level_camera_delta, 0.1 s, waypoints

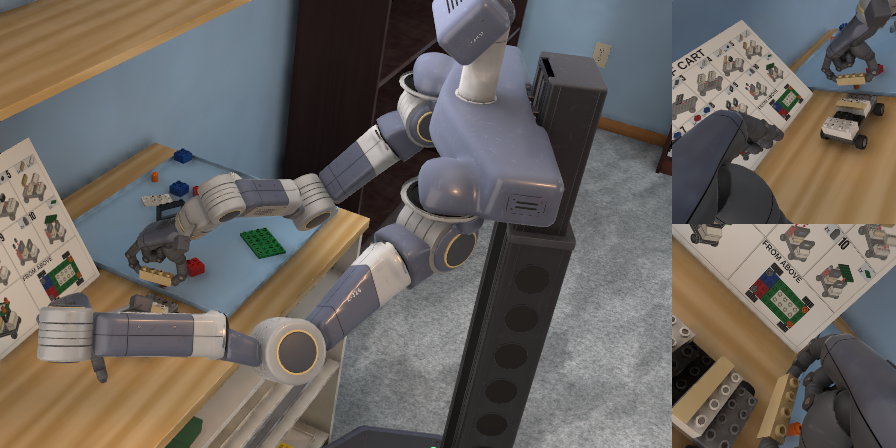R -220 1022 1380, -1 100 8, -96 -4 29, 39, tips 15 10 117, 15 83 118, 7 45 63, -10 43 56, -22 42 51. L -268 929 1067, 13 94 33, 45 24 -86, 96, tips 15 12 123, 21 -106 124, 4 -106 125, -13 -107 122, -28 -104 102. Base. Camera 1098, 6 53 84, 99 -11 0

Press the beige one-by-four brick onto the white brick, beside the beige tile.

R500499452502512500485t501516498i502483497m500500500r500499501l501499501 L500500500499499500500 B500500500
